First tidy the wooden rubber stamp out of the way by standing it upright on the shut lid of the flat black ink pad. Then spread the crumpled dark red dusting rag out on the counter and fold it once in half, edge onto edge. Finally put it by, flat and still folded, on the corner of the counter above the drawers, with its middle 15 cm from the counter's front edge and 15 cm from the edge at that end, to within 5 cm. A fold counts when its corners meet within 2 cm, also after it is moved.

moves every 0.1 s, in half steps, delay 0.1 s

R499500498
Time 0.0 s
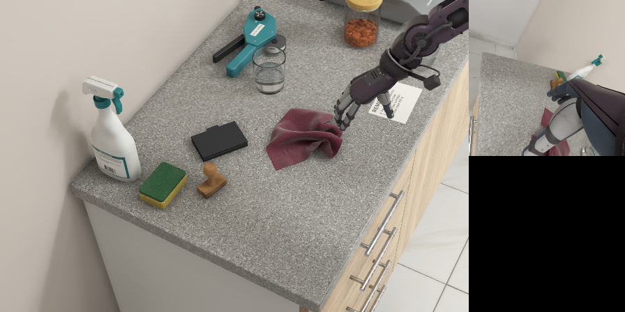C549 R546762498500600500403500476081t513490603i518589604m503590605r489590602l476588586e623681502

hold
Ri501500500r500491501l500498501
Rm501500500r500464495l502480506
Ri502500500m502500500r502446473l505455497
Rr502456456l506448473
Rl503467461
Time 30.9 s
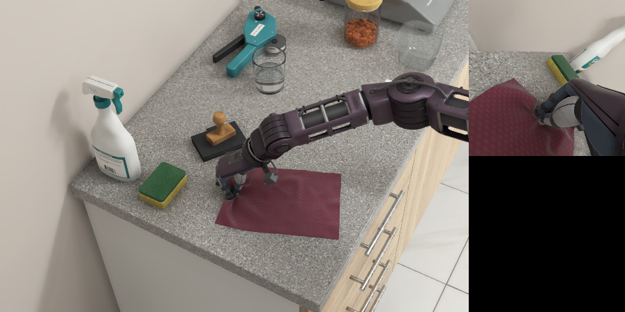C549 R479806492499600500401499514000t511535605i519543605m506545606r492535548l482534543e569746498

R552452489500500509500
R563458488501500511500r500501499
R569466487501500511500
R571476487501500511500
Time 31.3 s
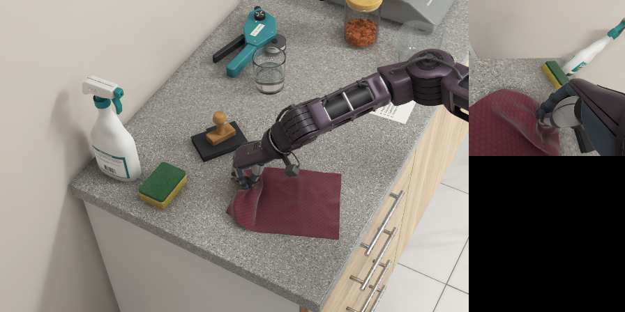C549 R490797491492600501401492514000t511535605i519543605m506545606r491536547l482535543e582740509

R575486487501500511500
R577496486502500510500
R575504487502498510500
R565506487500498509500
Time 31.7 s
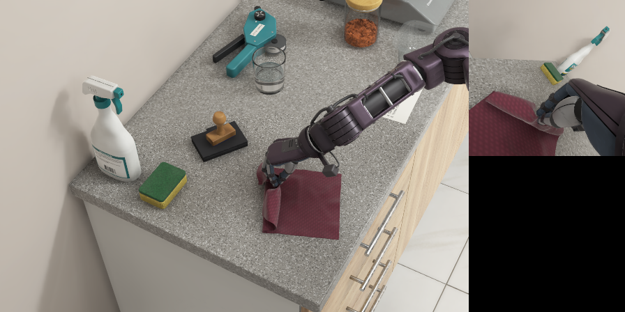C549 R504794488484599503402484514000t511535605i519543605m506545606r491536547l482535543e592737515

R548504489498500505500
R527504492501500502500
hold
hold
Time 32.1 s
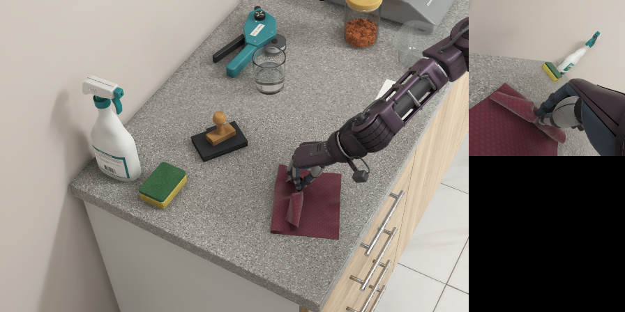C549 R514795487479598503403479514000t511535605i519543605m506545606r491536547l482535543e599734518

hold
hold
hold
hold
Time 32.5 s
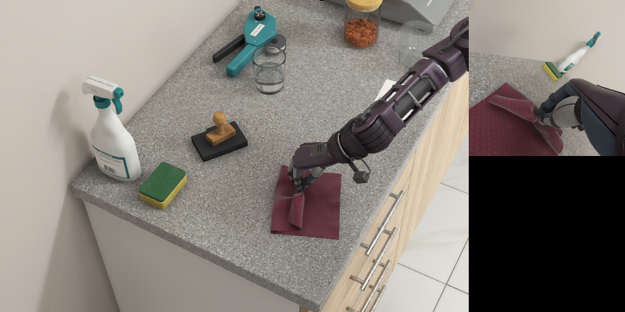C549 R514796487480598503403479513000t511535605i519543605m506545606r491536547l482535543e599734518

R500500500
hold
hold
hold
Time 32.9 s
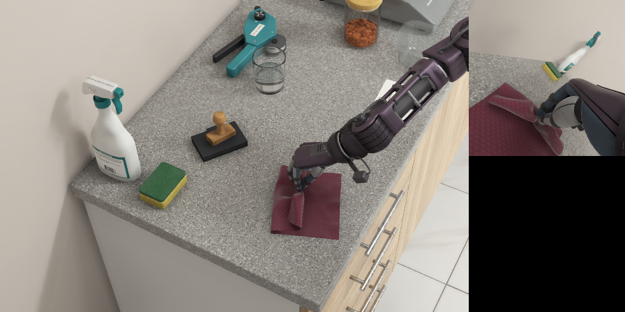C549 R514796487480598503403480513000t511535605i519543605m506545606r491536547l482535543e599734518

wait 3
R517508494
R534518493499500503500
R549526492500500504500
R556528492500500504500
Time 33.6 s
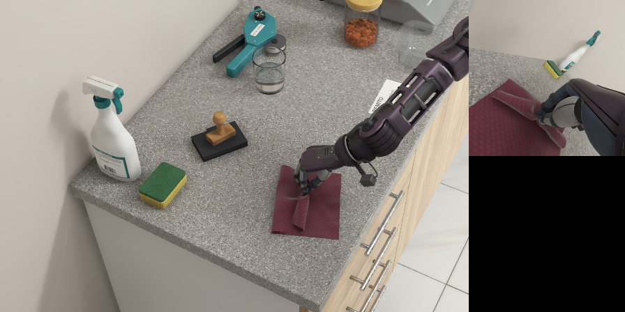C549 R519798486478598503403478514000t511535605i519543605m506545606r491536547l482535543e601733518

R549524492502500504500
R537520494
R520510495
R505504497500500500500
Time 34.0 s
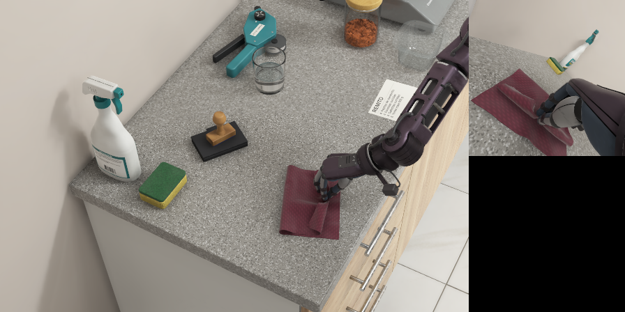C549 R528803485476597503404476513000t511535605i519543605m506545606r491536547l482535543e604731519

hold
hold
hold
hold
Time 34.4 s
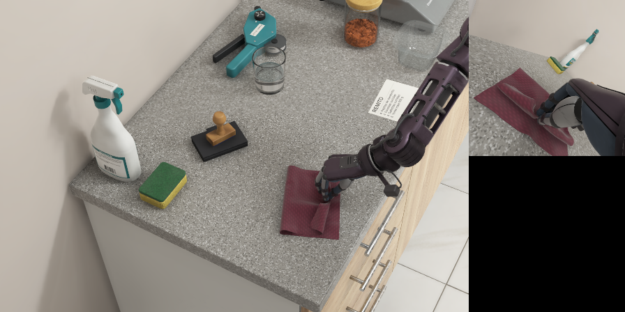C549 R528803485476597503404476513000t511535605i519543605m506545606r491536547l482535543e604731519

hold
Rt503515495i499495498m499493497r500500501l500500501
Rt502502498i500503500m500501499r500499503l500499503
Rt501491499i500511500m500509499r500498507l500499504
Rt501488499i500515501m500510499r500499505l500499504
Rt501487500i500511500m500509500
Rt500493500i500504500r500500502
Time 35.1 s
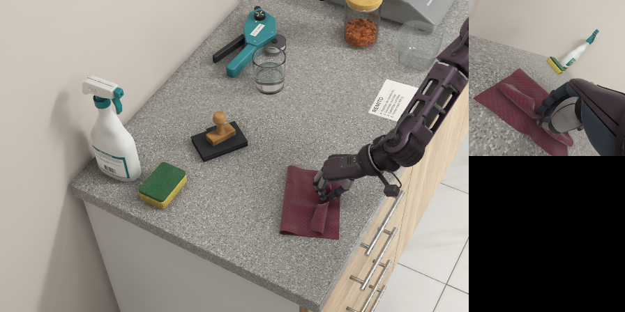C549 R528803485476597503404476513010t512529604i520552606m505552605r492534552l482534546e604731519

Rt500498500m500501500l500500501
Rr500500502l500500501
R501486497l501499502
R499470498r500500501l501499502
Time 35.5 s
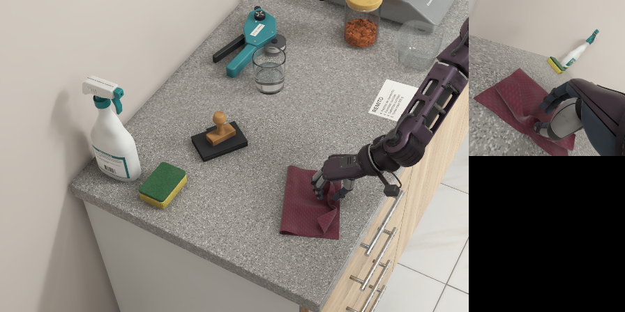C549 R528803485476597503404476513020t513523604i520556606m505556605r492534554l481534548e604731519

R488462497499498494500
R473462495500494487500
R459470493500490480500
R450480492499488474500
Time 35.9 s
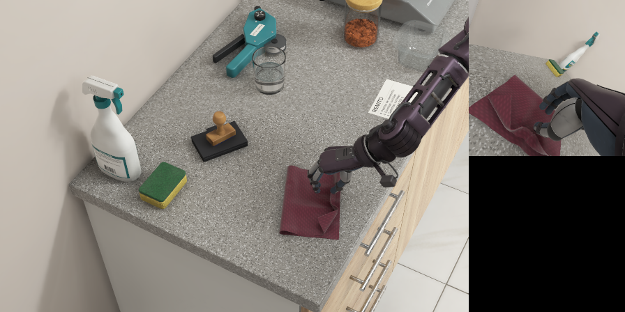C549 R526796485481598503403480512020t513523604i520556606m505556605r492534555l482533550e605730519

R451486490497488475500
R460490490497490479500
R477494493499494487500
R491496495
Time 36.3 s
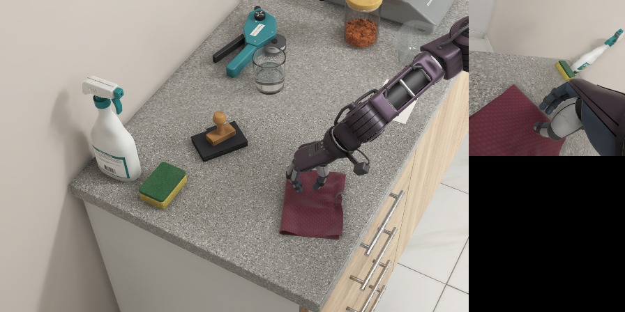C549 R516793483498600500400498504020t513523604i520556606m505556605r492534555l482533550e597734517

hold
hold
hold
hold
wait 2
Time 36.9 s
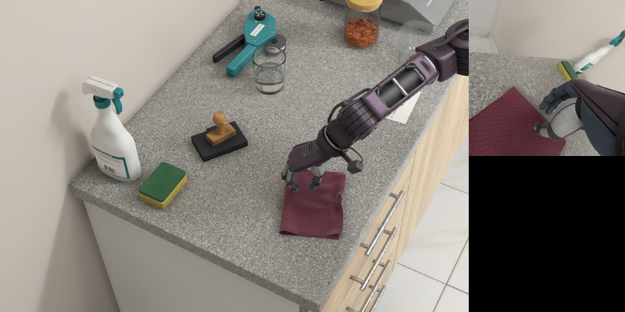C549 R515793483500600500400500503020t513523604i520556606m505556605r492534555l482533550e595735516

R504518498
R504536498
R502550499
R502554499
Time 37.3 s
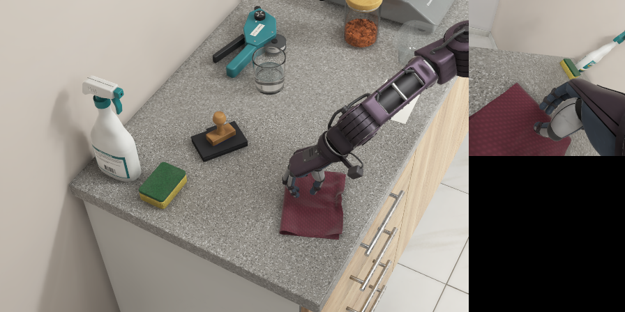C549 R515799483500600500400500503020t513523604i520556606m505556605r492534555l482533550e595736516

R502548499
R502534499
R501518497
hold
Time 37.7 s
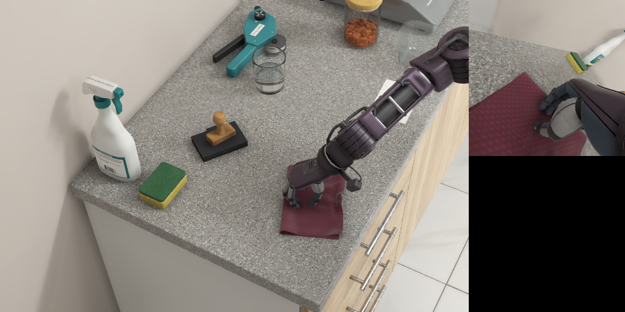C549 R516807483500600500400500503020t513523604i520555606m505556605r492534555l482533550e593738515

hold
R501500497
R498500496
R485500487
R469500477
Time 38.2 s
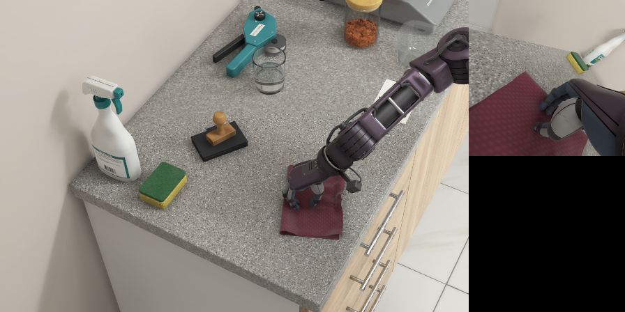C549 R515807483500600500400500503020t512523604i520555605m505556605r492534555l482533550e593739515

R459502469
R456502468
R461500469i501501499
R468502475
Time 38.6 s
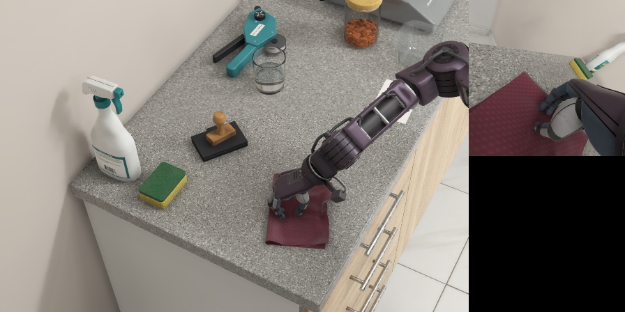C549 R506807476500600500400500503020t512523604i520555605m505555605r492534555l482533550e584744510

R482502484i501502500
Ri500501501
Rt501501500
Ri499499500
hold
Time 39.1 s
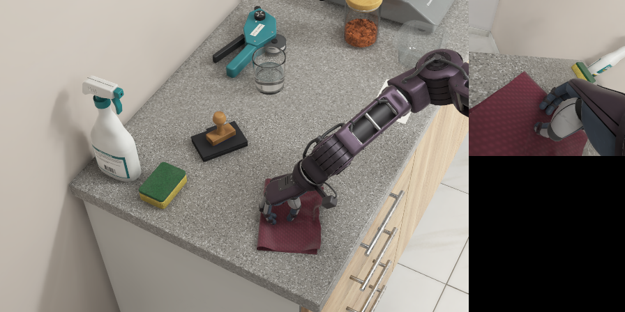C549 R503807474500600500400500503020t512523604i520555605m505555605r492534555l482533550e582746508

hold
R502496499
R502476499t501501500
R503452501t501494500i500507500m500507500
R511430515t500485500i500515500m500515500
R520420533
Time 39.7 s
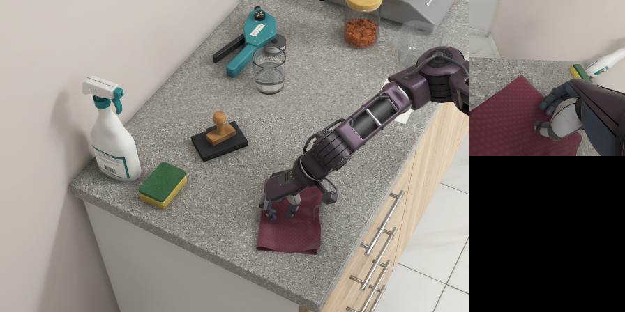C549 R503801475500600500400500503025t513521605i520559605m505559605r492534555l482533550e584742510

R531424552
R539432565t500496500m500503500
R541438569
R538442566t500499500
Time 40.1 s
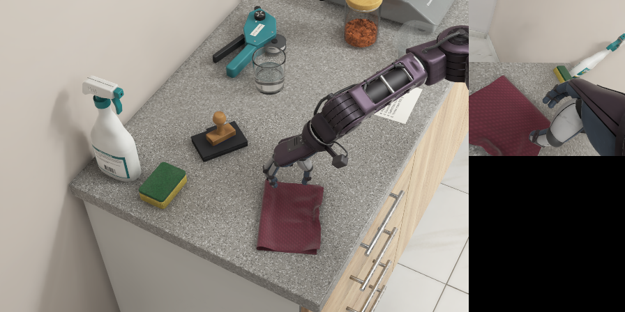C549 R509787485500600500400500503048t513509605i520570605m505570605r492534555l482533550e593735515

R533454555
R524468537
R513482518
hold
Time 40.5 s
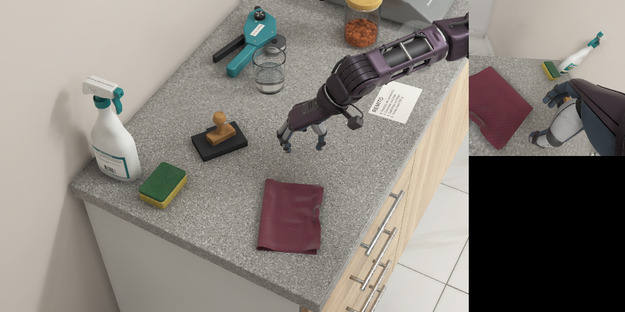C549 R516777497499600500400499503049t513508605i520570605m505570605r492534555l482533550e603729519

hold
R499500498
hold
hold
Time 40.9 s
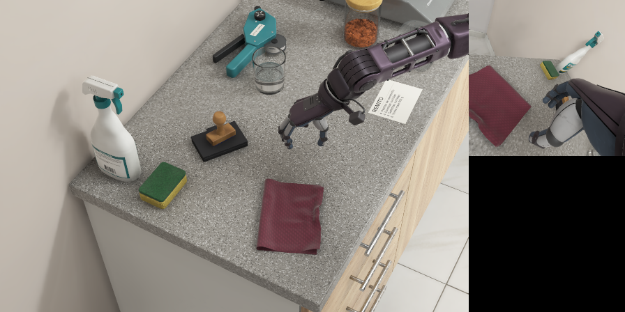C549 R516776498500600500400500503049t513508605i520570605m505570605r492534555l482533550e604728519

hold
hold
hold
hold
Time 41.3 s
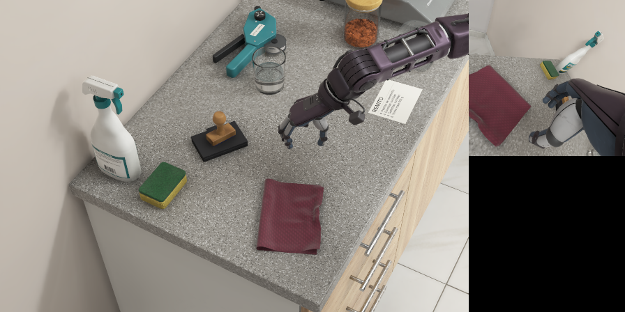C549 R516776498500600500400500503049t513508605i520570605m505570605r492534555l482533550e604728519

hold
hold
hold
hold
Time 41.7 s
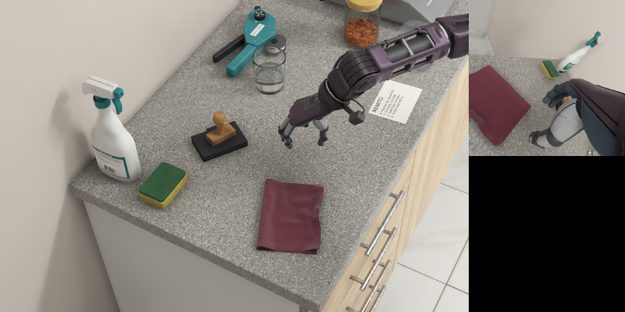C549 R516776498500600500400500503049t513508605i520570605m505570605r492534555l482533550e604728519

done
